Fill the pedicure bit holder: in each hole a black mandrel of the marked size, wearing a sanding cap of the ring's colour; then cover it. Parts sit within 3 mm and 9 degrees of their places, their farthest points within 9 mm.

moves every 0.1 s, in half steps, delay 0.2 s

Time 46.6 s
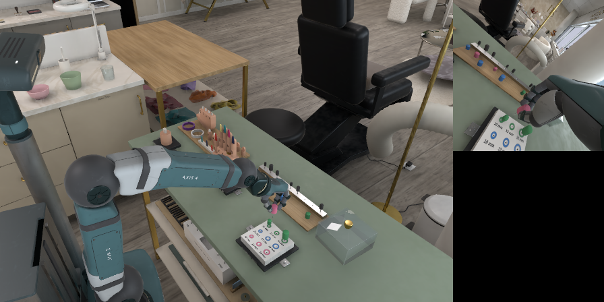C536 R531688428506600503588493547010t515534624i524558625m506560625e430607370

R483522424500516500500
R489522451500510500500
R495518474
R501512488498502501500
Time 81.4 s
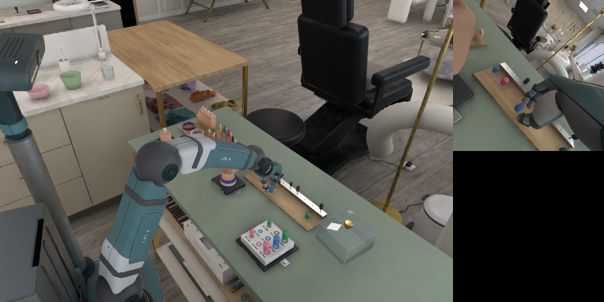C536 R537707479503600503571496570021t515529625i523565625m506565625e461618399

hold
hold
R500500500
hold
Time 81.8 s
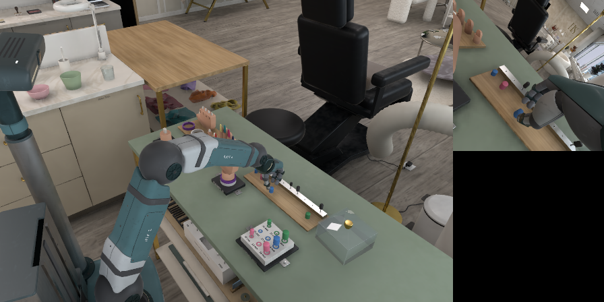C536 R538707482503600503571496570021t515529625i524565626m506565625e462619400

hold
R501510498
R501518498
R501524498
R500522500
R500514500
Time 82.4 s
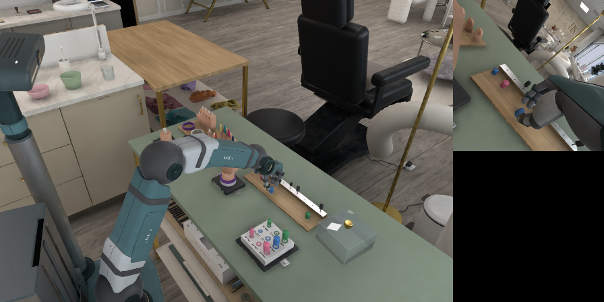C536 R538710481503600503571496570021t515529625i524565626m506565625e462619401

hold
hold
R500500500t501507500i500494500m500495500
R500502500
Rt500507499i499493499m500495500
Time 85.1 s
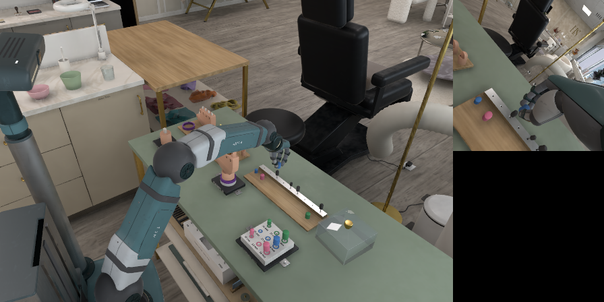C536 R544698497503600503568496573006t516537624i524558625m506560625e467626409

R500510500
R502510501
R501510498
R501510496
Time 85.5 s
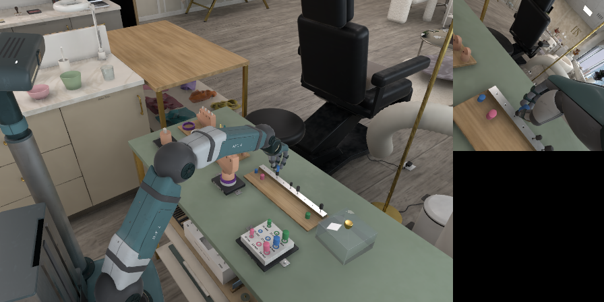C536 R544701497502600503568496573006t516537624i524558625m506560625e468626409

R502514494t500513495m500492496
R501518496500500500500
R501520498
R500522500
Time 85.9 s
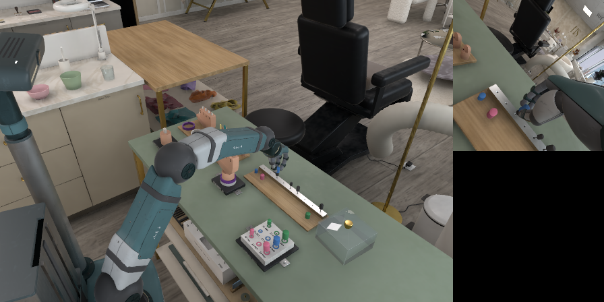C536 R544703496503600503568496573006t515537624i524557625m506559625e468626409

R500526500
R500528500
hold
R501516498
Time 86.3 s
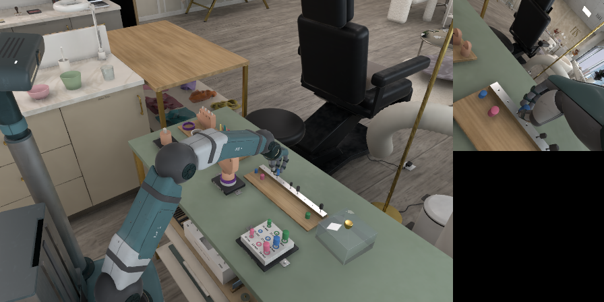C536 R544706496503600503568496573006t515537624i524557625m506559624e468627410

hold
hold
R500484500
R500454494499502502500
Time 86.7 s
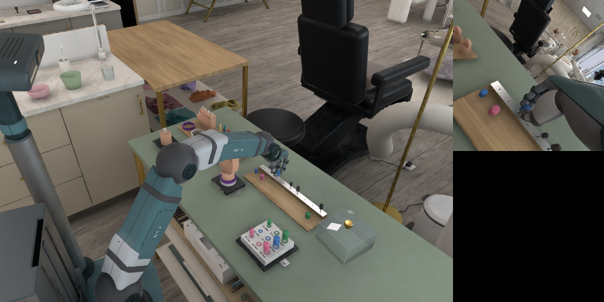C536 R544706496503600503568495573006t515537624i524557625m506559624e469627410

R505430468500506500500
R507426435500508500500
R504444409500510500500
R495466396500512500500
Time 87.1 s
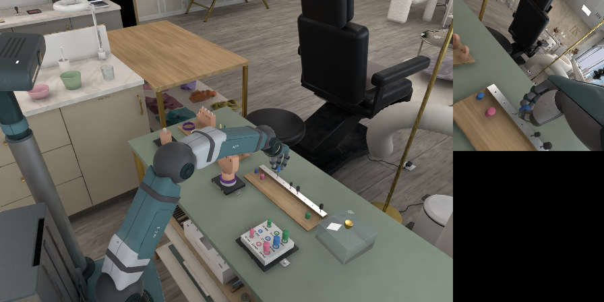C536 R545696492503600503570496571006t515536624i524557625m506559624e465622404

R487482388500514500500
R482490386499514502500
R477496387498514501500
R473498388498514501500
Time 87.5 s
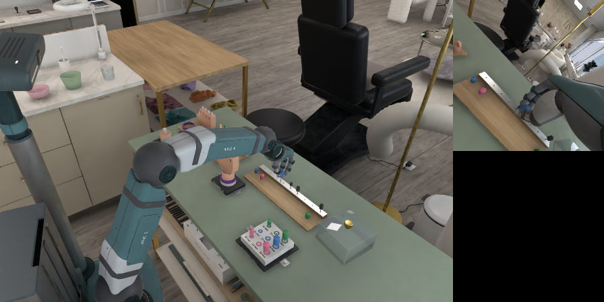C536 R543690471504600503576495564006t515537624i524557625m506559624e456613391

R471500387500514500500
R468500388500516500500
R465504387498516501500
R464506389498516501500
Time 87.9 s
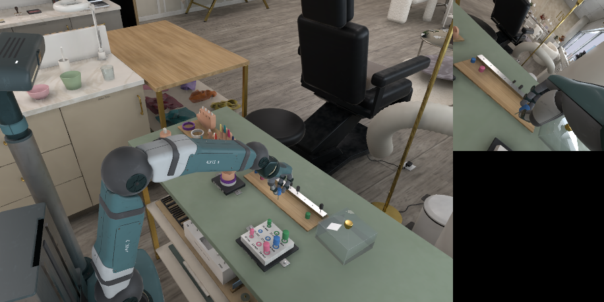C536 R537689448504600503583495556006t515537624i524557625m506559624e443608378

R467516401498516501500
R471522416498514501500
R482524447
R493520473498504499500
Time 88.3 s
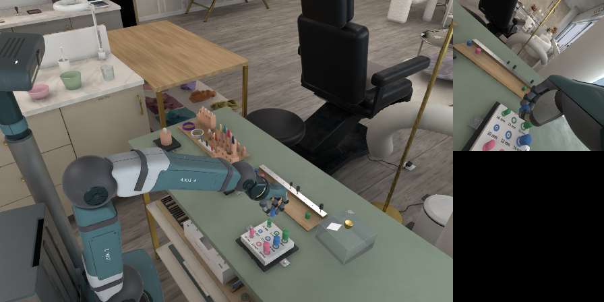C536 R529692427504600502588496547006t515537624i524557625m506559624e431607370

R501514490500502500500
R502508494
hold
hold
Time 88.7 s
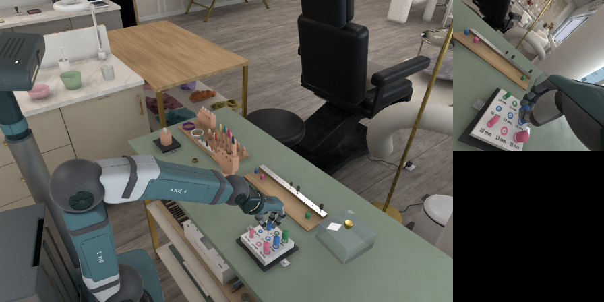C536 R528695422504600502590496544006t515537624i524557625m506559624e430607369

hold
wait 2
R501510504500498500500
R500518508498496499500
R500520508
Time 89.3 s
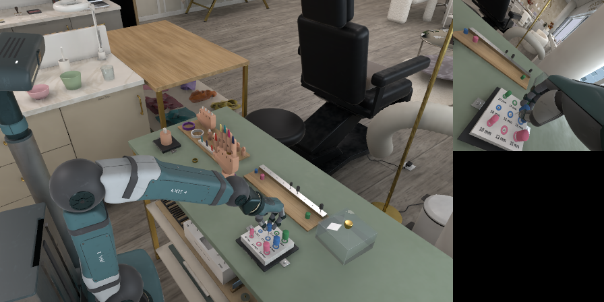C536 R528696422504600502590496544006t515537624i524557625m506559624e430607370

R501516504
R500514500
R500514500
R500514500
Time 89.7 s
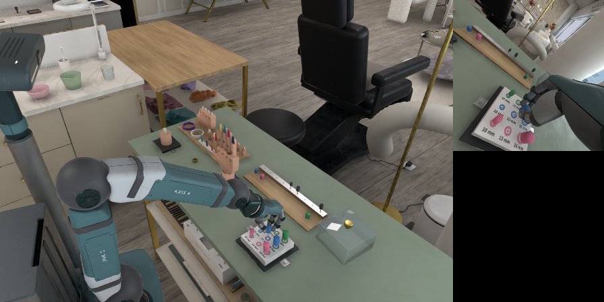C536 R528700423504600501589496546006t515537624i524557625m506559624e432607371

R500516500
R498516499
R498514499i498492497m500493498
R499510502
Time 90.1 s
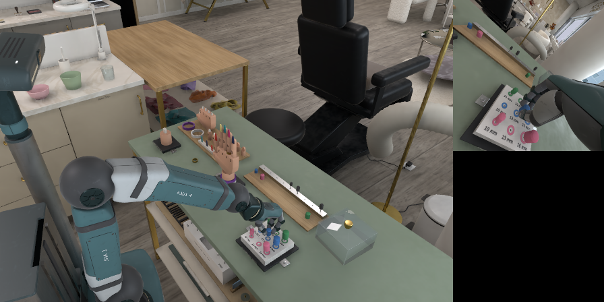C536 R528703423504600501589496546006t515537624i524557625m506559624e434607372

R499506502
hold
hold
R500500500500500500500t500507498i499496498m500496498
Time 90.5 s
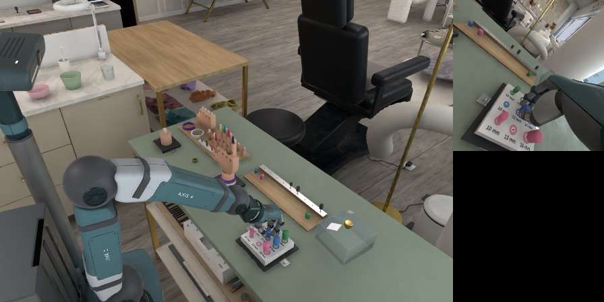C536 R528704423504600501589496546006t515537624i524557625m506559625e434607372

Rt501500500i500499500m500499500
Rt500498500i500502500m500502500
R501496502t500496500i500504500m500504500
R504480514499498502500t500495500i500507500m500506500
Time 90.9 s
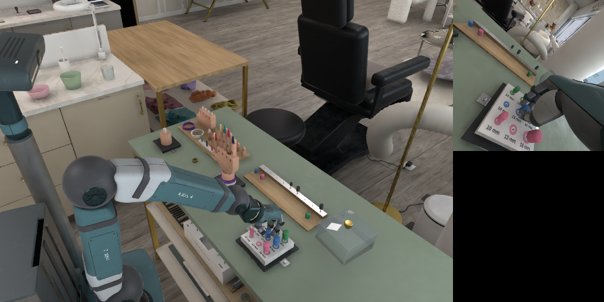C536 R528704423504600501589496546010t515534624i525558625m506560625e434607372

R512462531496494505500t500495500i499506500m500506500
R524464561495490511500m501502500
R532476589494486513500
R536490604492484512500
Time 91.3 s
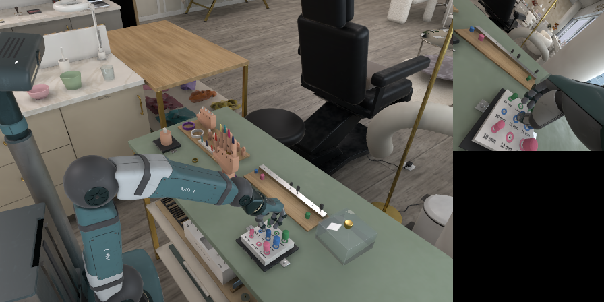C536 R530698429500600499587500549021t515529624i524565625m506566625e437607374

R533496608492484512500
R530500611492484512500
R527500612492486512500
R525500612492486512500
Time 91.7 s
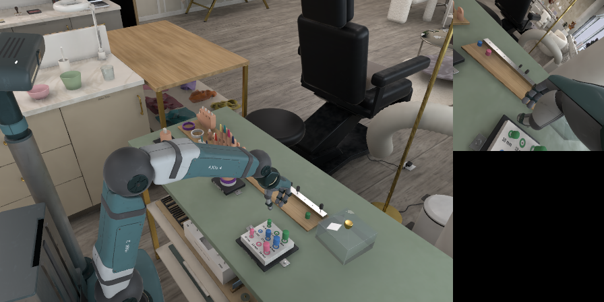C536 R537697451491599493580512559021t515529624i524565625m507565625e453612386

R521500613492486512500
R514502615491486510500
R504504614491486510500
R489506609491486510500
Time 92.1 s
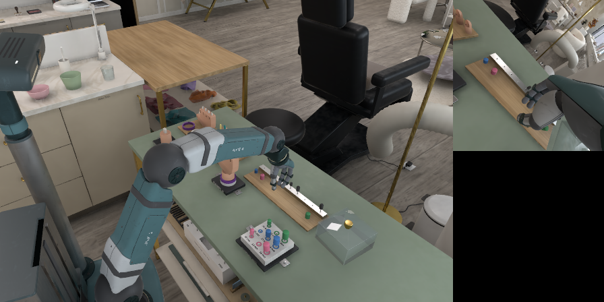C536 R542697474483597484572523565021t515529624i524565625m507565625e467622402

R472512602491484510500
R454520576491486508500
R447526547492488506500
R458522521494492505500
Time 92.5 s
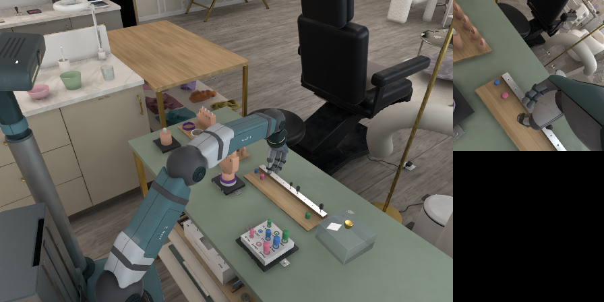C536 R536700493478594475563534570021t515529624i524565625m507565625e473635417

R479518508
R493512502499500502500
R498506501
hold
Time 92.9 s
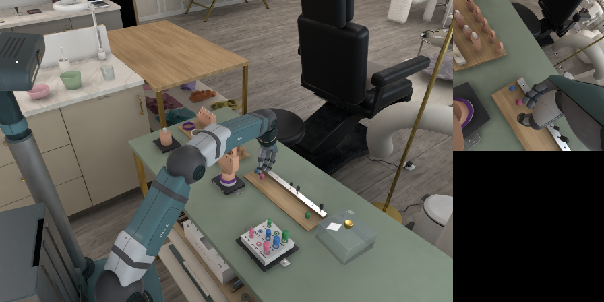C536 R531704496477593471559537572021t515529624i524565625m507565625e472636420

hold
hold
R502510501494500507500
R504520501486500511500
R504520501
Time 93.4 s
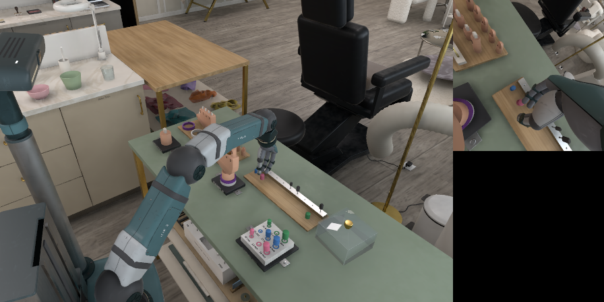C536 R530704496476593471559537571021t515529624i524565625m507565625e473638421

R502510501497500503500
R499502498
R501504498
R501504496
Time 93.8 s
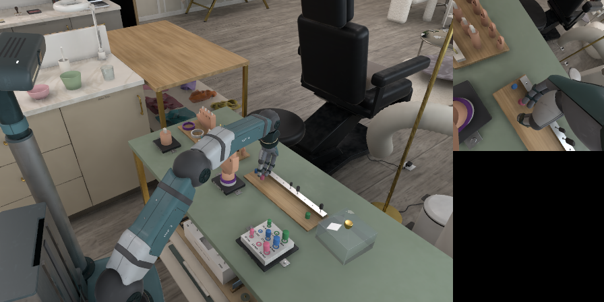C536 R531707496472590466557544569021t515529624i524565625m507565625e475642423

R501502490
R501502484500502500500i501502501
R502502478500504500500
R503502470500504500500
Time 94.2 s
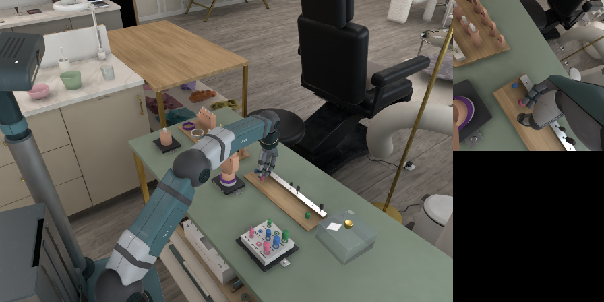C536 R531707495472590466557544569020t515529624i523563624m507565625e475640422

R504502466500504500500i501503501
R503502461499504502500i500504501
R503502461499506502500i500505501
R504502459500506500500i500505501
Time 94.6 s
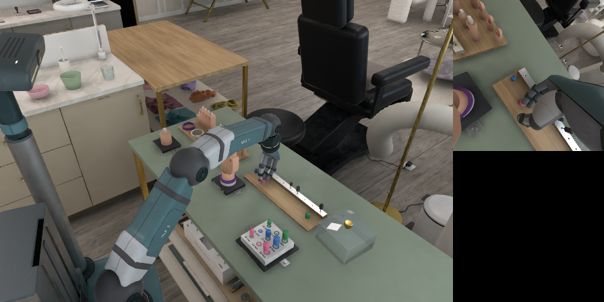C536 R531707489471590467560544567020t515529624i524563625m507565625e474636418

R503502461500504500500i501505502
R504502464500504500500i501505502
R505504468499504502500
R503502476499504502500
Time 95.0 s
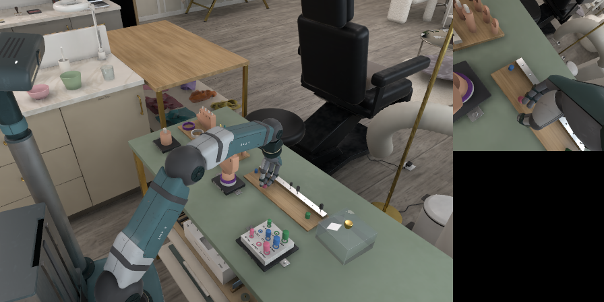C536 R532707481470590468562544565021t515529624i524564626m507565625e472631413

R503498484i500501500
R503494490i499498499
R501492496502500499500i499497499
R499494502509500490500
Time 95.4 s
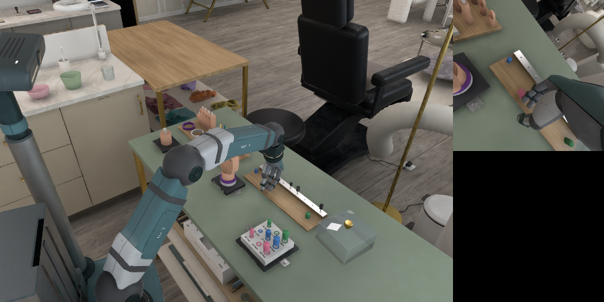C536 R533707477469590468563544563023t515529624i524568627m507565625e472629411

R497496503518500480500
R497498503524500476500
R497498503524500476500
R496502505524498476500
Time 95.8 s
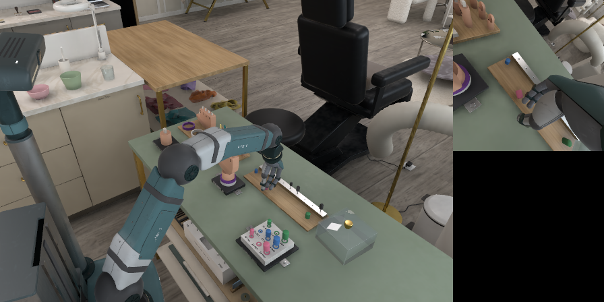C536 R533707477477594477567533567022t515529624i523565626m507565625e467624406

R496502505524498474500
R497502503526498474500
R497502503523500478500
R497502503515500486500
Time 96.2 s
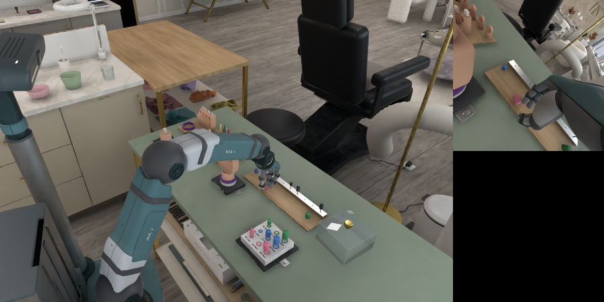C536 R533707479494600494570508571022t515529624i523565626m507565625e460618400

R499502502
hold
hold
hold
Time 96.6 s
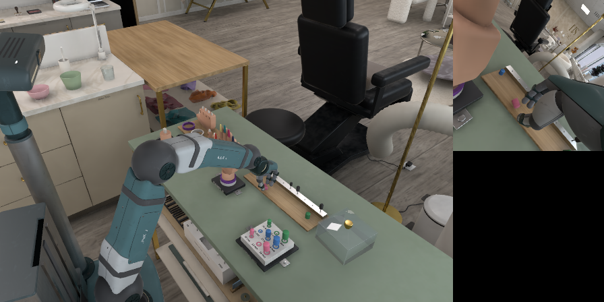C536 R533708480503600503570496572022t515529624i523565626m507565625e459617398

R495492503
R491486508500498500500
R491488508
R494496507500498500500
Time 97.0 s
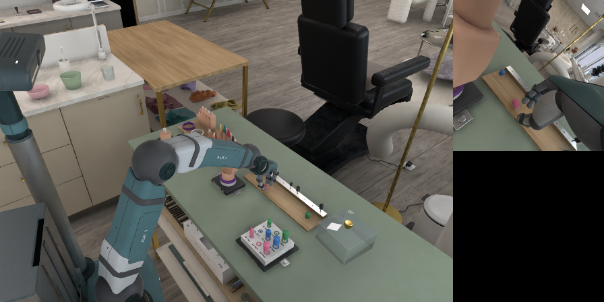C536 R532706480503600503569496572022t515529624i523565626m507565625e458616398

R496502505
hold
hold
hold
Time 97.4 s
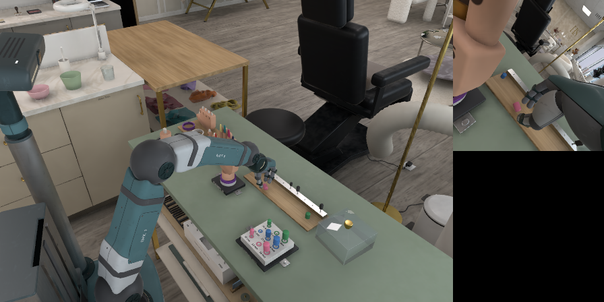C536 R531706482503600503569496573022t515529624i523565626m507565625e458616398

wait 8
R499500502
hold
hold
hold
R501498498
hold
hold
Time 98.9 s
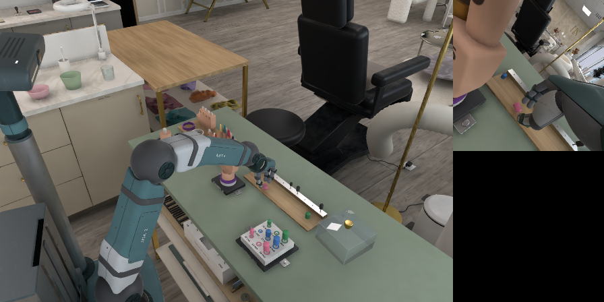C536 R531706482503600503569496573022t515529624i523565626m507565625e458616399

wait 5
R498502499
hold
hold
hold
hold
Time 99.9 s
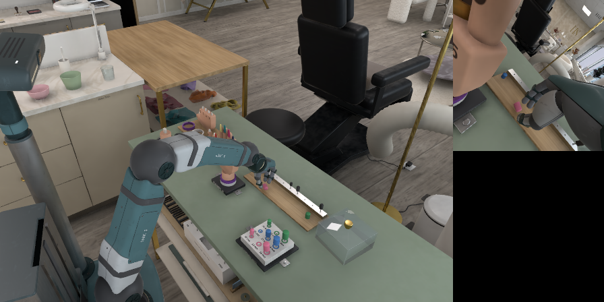C536 R531706482503600503569496573022t515529624i523565626m507565625e458616398

hold
Rt500499500i500502500m500499500
Rt500491502i499512502m499493496
Rt500476502i498526502m498479476
Rt501469500i495530499m499479459
Rt500470497i495527496m500488462
Rt500480497i494516496m501500476
Rm501501489
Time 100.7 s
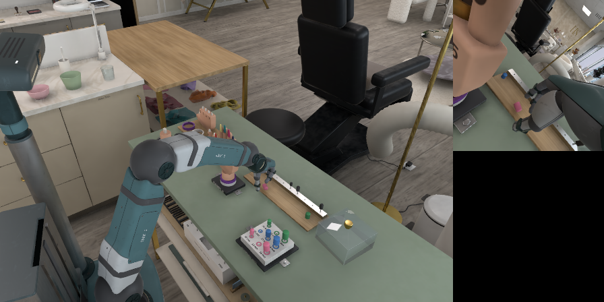C536 R531706482503600503569496573051t515503626i520594627m505543592e458616398

hold
hold
R501498498t500511501i499489501m500500499
Rt500516501
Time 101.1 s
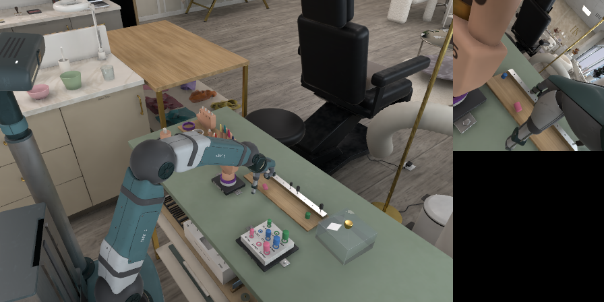C536 R531706482503600503569496573071t515488623i515605624m506543575e458616398

R500498500t500515501i500487501
Rt500512500i500487500
Rt500513500i500487500
Rt500513500i500489500
